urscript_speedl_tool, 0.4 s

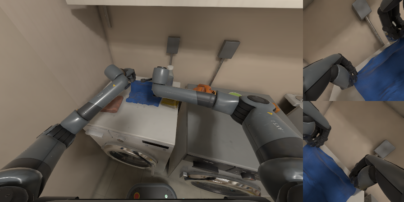R 42 396 565, 8 94 33, 3 -34 94, 0, tips 17 46 121, 24 53 124, 6 56 124, -13 50 121. L -134 418 610, 8 94 33, -23 34 -91, 0, tips 18 -45 121, 25 -59 125, 6 -56 124, -13 -52 121. Base. Head 0 46. Camera 1366, 0 72 70, 100 0 0

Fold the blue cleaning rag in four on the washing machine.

speedl(in_tool([-0.004, 0.013, 0.034, 0.00, 0.00, 0.00]), a=5) # right
rq_move(255) # right
set_thumb([0.000, 0.000, 0.000]) # right
set_index([0.000, 0.000, 0.000]) # right
set_middle([0.000, 0.000, 0.000]) # right
set_ring([0.000, 0.000, 0.000]) # right
speedl(in_tool([0.000, -0.012, 0.034, 0.00, 0.00, 0.00]), a=5) # left
rq_move(255) # left
set_thumb([0.000, 0.000, 0.000]) # left
set_index([0.000, 0.000, 0.000]) # left
set_middle([0.000, 0.000, 0.000]) # left
set_ring([0.000, 0.000, 0.000]) # left
set_base([0.000, 0.000, 0.000])
set_head([0.00, 0.00])
